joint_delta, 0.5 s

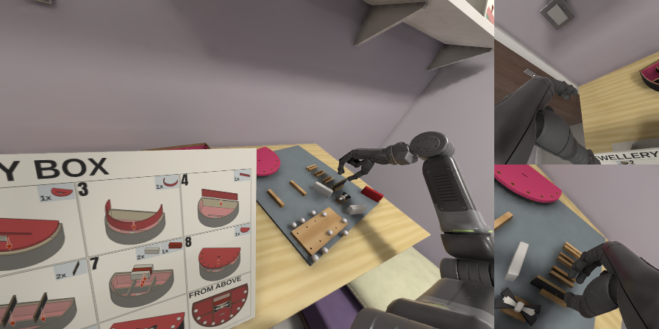R joints 141 113 -86 87 92 -85 -25, 336 -676 80, 8 -1 -100, 100 -4 8, 20, tips 15 30 125, 24 64 126, 6 64 125, -10 40 66, -21 39 60. L joints 150 18 -67 69 86 -115 51, 510 84 405, 0 0 -100, -100 0 0, 96, tips 15 12 123, 23 -106 124, 6 -106 125, -10 -40 67, -21 -39 60. Torso joints 96. Base. Head -38 22. Camera 229 -60 389, 57 -57 -59, -59 -78 19

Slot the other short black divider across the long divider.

R497508485504503517495499t500500500i500500499m500500500r500500500l500500500 Lt500500500i499500500m500500500r500500500l500500500 B500500500
